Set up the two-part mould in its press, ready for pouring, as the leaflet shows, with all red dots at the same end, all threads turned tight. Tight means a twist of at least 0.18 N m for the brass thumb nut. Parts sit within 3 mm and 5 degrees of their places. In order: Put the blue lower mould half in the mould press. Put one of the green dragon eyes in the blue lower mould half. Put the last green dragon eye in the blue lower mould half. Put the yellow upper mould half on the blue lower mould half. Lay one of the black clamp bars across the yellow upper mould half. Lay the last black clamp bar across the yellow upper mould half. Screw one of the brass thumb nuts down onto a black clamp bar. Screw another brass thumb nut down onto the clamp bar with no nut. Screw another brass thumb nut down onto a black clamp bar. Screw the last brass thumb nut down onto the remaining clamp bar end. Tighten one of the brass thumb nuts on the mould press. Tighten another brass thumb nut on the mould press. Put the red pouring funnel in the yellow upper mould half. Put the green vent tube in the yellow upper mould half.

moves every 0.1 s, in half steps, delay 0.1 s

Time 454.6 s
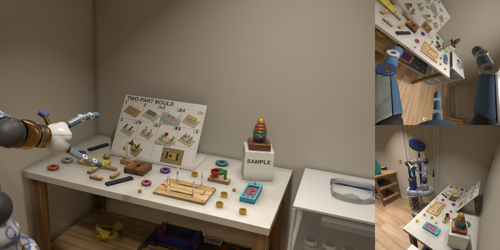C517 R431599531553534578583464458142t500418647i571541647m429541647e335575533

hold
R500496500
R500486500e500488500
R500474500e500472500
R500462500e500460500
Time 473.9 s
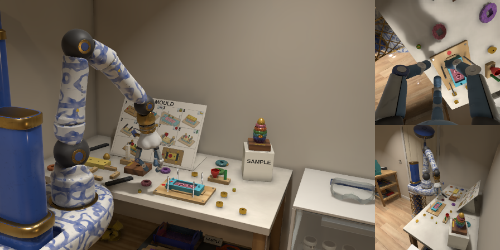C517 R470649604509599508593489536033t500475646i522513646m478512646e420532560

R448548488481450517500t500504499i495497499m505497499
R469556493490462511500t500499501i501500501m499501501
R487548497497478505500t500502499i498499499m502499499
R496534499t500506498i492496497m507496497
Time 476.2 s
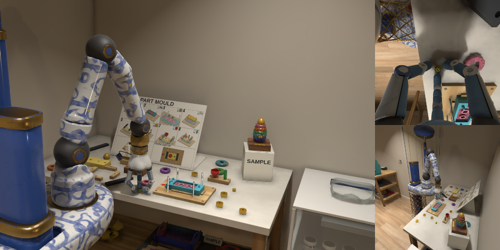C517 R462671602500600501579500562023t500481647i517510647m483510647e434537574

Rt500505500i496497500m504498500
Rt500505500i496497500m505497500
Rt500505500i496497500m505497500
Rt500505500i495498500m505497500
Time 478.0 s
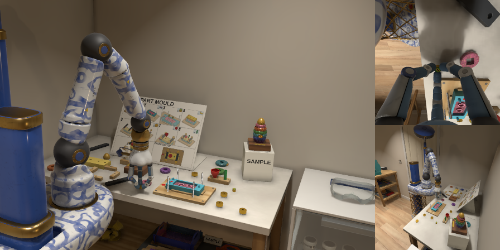C517 R464663603501600502573498568009t500488646i512506646m489506647e428534568

R572442509516450471500
R579446510513444468500
R583452511505442470500
R588460514493442481500
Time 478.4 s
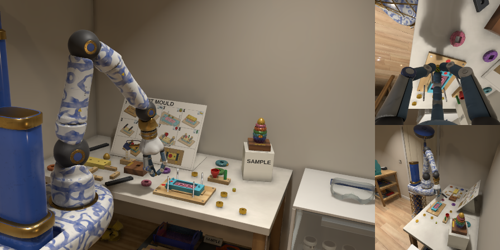C517 R480651605518597514541480589009t500488646i512506646m489506647e423533561

R590472515483446498500
R584500515474452521500
R571530512469460534500
R543556508478474526500
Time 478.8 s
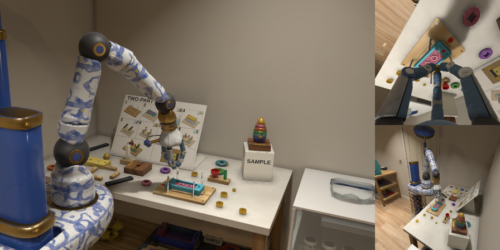C517 R497647608508599507506493600009t500488646i512506646m489506647e441539571

R517568504490488511500
R500554500
R498534499
R500516500
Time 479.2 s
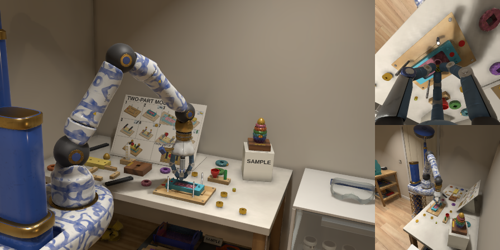C517 R501659608498600500497500600009t500488646i512506646m489506647e451544576

hold
hold
hold
R500500500
R500502500
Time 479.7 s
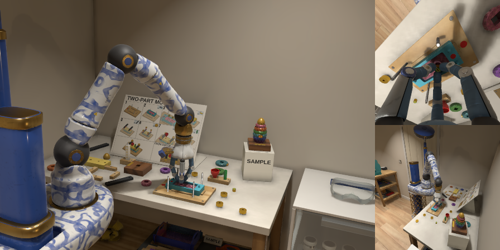C517 R501661609499600500498500600009t500488646i512506646m489506647e451544576

R500506500
R500510500
R500512500
R500512500
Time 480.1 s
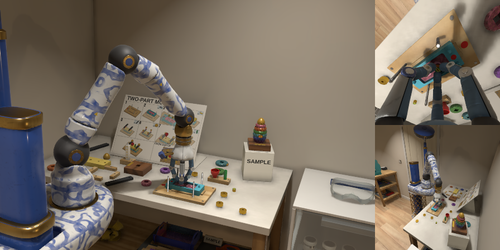C517 R501663609499600500498500600009t500488646i512506646m489506647e452545577

R498510500
R498508500
hold
R500500500
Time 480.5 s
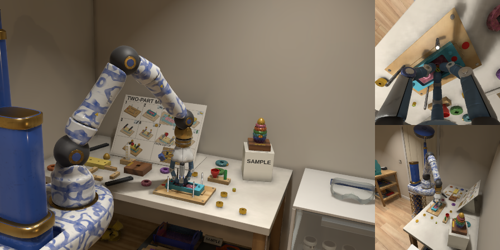C517 R501664609499600500498500600009t500488646i512506646m489506646e452545577

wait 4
Ri492495496m508495496
Rt500504498i495496497m505497497
R500500500500502500500t500501499i498499499m502499499
Rt500499500i500501500m499500500
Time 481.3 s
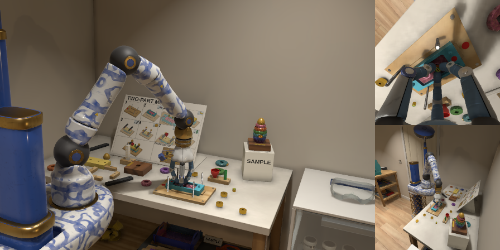C517 R501664609499600500498500600010t500487646i512506646m489506646e452545577

Rt500499500i501501500m499501500
Rt500498500i501501500m498501500
Rt500498500i502501500m498501500
hold
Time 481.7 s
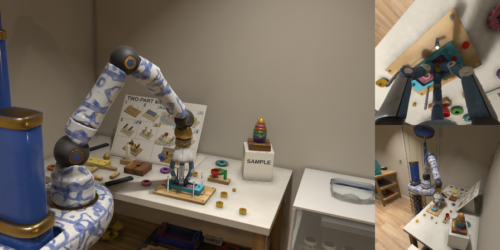C517 R501664609499600500499500600014t500485646i514507647m487507647e452545578

hold
R500494498t500498500
R500478498
R504460501505502495500
R523444503515506478500m500501500
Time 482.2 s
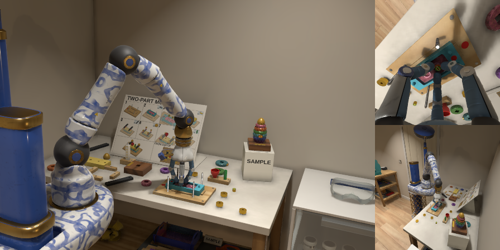C517 R501661609499600501499499600017t500483646i515508647m486508647e450543576

R546438501527510458500
R564452503535514442500
R580470505535516440500
R601482508526518457500
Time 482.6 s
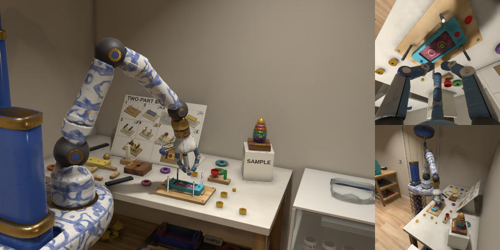C517 R512650610532593519503479598017t500483646i515508647m486508647e440538569

R618490511518522479500
R627500513505522503500
R620506512495520524500
R599514511485516541500
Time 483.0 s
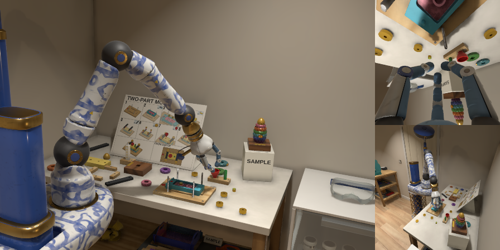C517 R540649612540590520518471594017t500483646i515508647m486509647e455546574

R578522508480512552500
R558534509478510553500
R545548506480508544500
R528552504487506530500
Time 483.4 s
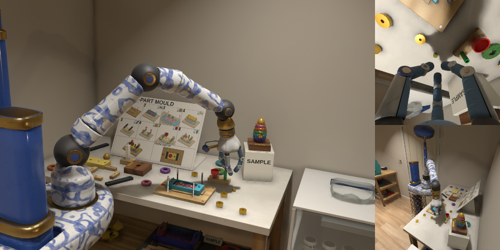C517 R552654613509599505531492595017t500483646i515508647m486509647e477569583

R511544502
R502526500
R500510500500500500500
hold
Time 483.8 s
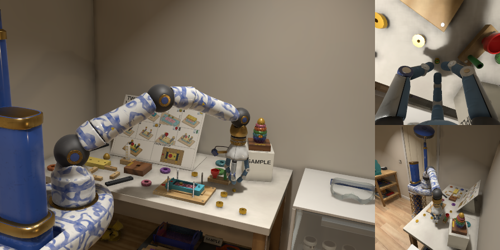C517 R554662613500600501533499594017t500483646i515508647m486509647e482578585

hold
hold
R498512499t500495500i504503500m496502500
R498524499
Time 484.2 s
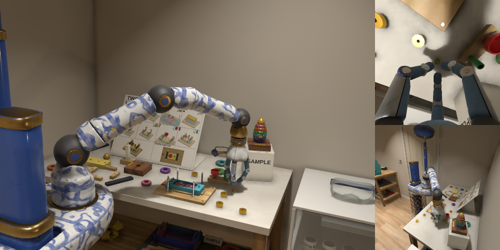C517 R554662613499600501533499594018t500483646i515508647m486509647e482578585

R500532500500502498500
R500534500t500499500i501501500m498501500
R500528500
R500516500
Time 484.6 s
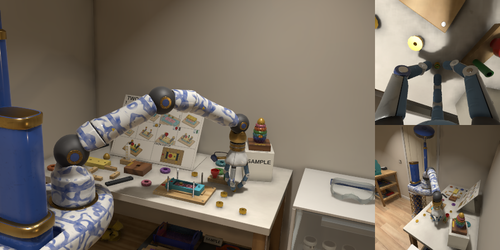C517 R554669613500600501534499594026t500478646i519511647m482511647e483580585

R500506500
hold
hold
R500500500
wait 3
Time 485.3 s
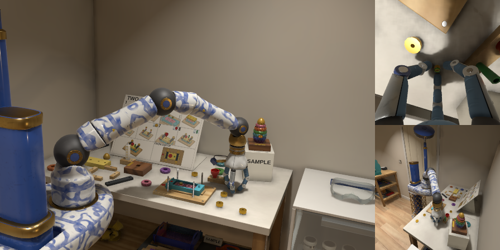C517 R554671613500600501534499594027t500478646i519511647m482511647e483580585

R500500500
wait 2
Rt500505500i495497500m505497500
hold
Rt500505500i495497500m505497500
Rt500505500i495497500m505497500
Rt500505500i495497500m505497500
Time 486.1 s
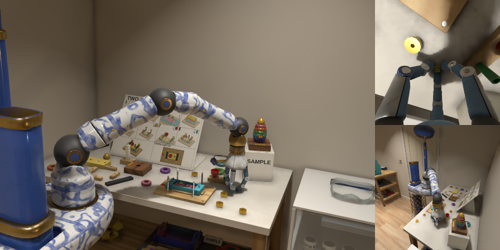C517 R554671613500600501534499594015t500484646i514508647m486508647e483580585

Rt500505500i495497500m505497500
Rt500501499i497498498m503498498
Rt500504498i493496496m507496496
Rt500507496i491495494m509494494
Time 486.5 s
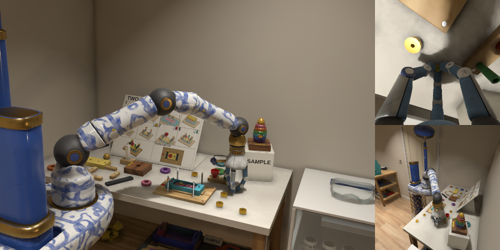C517 R554671613500600501534499594010t500486647i511506647m489507647e483580585

Rm509495495
hold
Rt500506497
hold
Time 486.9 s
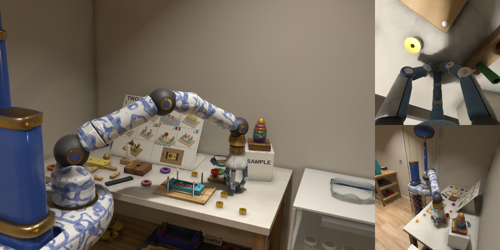C517 R554671613500600501534499594009t500487646i511506647m489506647e483580585

hold
R500486500
R498470499501500498500
R487450497508506484500
R474438494517514467500
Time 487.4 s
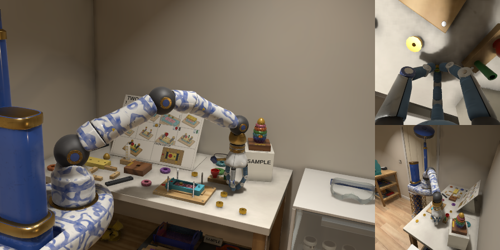C517 R554667613502600502535497594009t500487646i511506646m489506647e479573584

R454440490524518455500
R442454489530520447500
R420464484531526459500
R400466479528534481500
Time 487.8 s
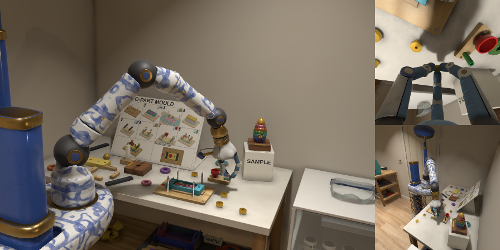C517 R544655612536592517542468585009t500487646i511506646m489506647e458548576

R390472479520540505500
R390482481510540526500
R402496485497536546500
R418512485482530562500
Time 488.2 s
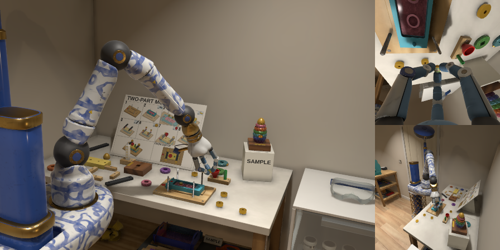C517 R522650608535592518565462566009t500487646i511506646m489506647e442540574

R440530490475522559500
R462548495478518546500
R479550497486512528500
R491540498
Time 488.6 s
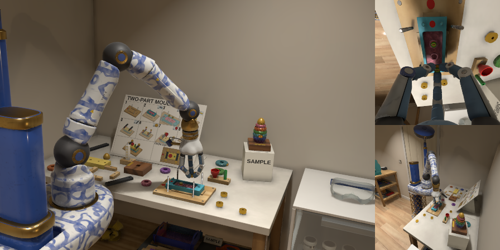C517 R509659606500600501583499556009t500487646i511506646m489506647e450546582

R498524499
Ri493495496
hold
hold
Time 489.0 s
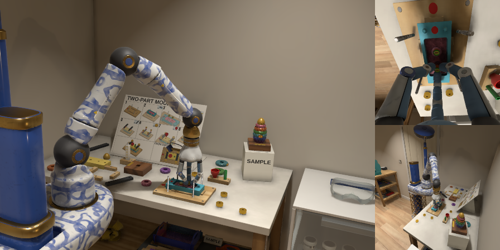C517 R509662606499600501583500556009t500487646i511506646m489506647e451547583

hold
R500502500500498500500
R500506500
R500508500
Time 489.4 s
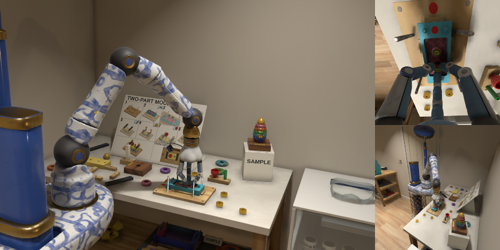C517 R509662606499600501582500557009t500487646i511506647m489506647e452547583

R502510500
R500512500
R500512500
R500508500
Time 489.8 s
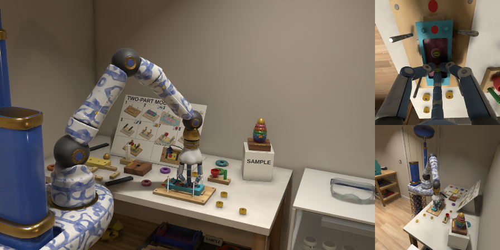C517 R509664606499600501583500556009t500487646i511506646m490506646e453548584

R500500500
hold
hold
hold
hold
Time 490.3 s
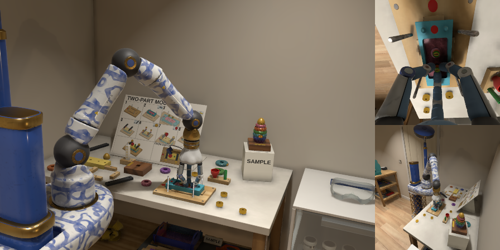C517 R509664606499600501582500557009t500486646i511506646m490506646e453548584

hold
Rt500504498i495498498m505497498
Rt500501500i499500500m501500500
R500500500500502502500t500499500i501500500m499500500
Rt500498500i501500500m499501500
R500500500t500498499i502501499m498501499
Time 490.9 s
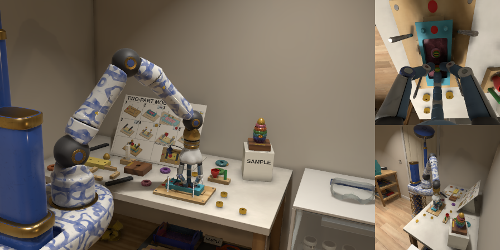C517 R509664606498600501583501556013t500484647i513506647m488507647e453548584

Rt500498500
Rt500499500
R500498500i501501500m498501500
R500490500500498498500
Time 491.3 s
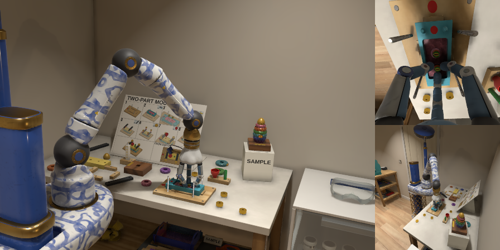C517 R509664606498600501583501556016t500483646i514507646m487508646e453548584

R500480500i501501500
R500472500500498500500
R500470500
R500482500
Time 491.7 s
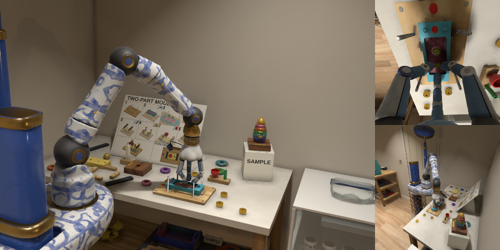C517 R509659606499600501582500557017t500483646i515508646m486508646e450546582

R500494500
hold
hold
R498482500t500494500i505503500m494503500
